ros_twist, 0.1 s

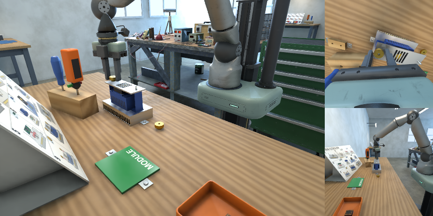R 529 -161 121, 0 0 -100, -35 94 0, 36. Base. Camera 875 474 321, -61 -67 -42, -73 68 -2

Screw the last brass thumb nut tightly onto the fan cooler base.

twist: {linear: {x: 0.000, y: 0.007, z: 0.150}, angular: {x: 0.00, y: 0.00, z: 0.03}}
gripper: {position: 0.036}
cmd_vel: {linear: {x: 0.000, y: 0.000}, angular: {z: 0.00}}
